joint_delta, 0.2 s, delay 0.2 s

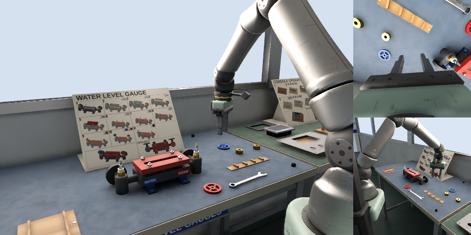R joints 60 33 -8 95 6 52 -49, 261 -497 975, 0 0 -100, 37 93 0, 45. Torso joints 545. Camera 321 472 1262, 12 -96 -24, -99 -12 0

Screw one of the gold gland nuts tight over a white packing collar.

R596573498418510509403500
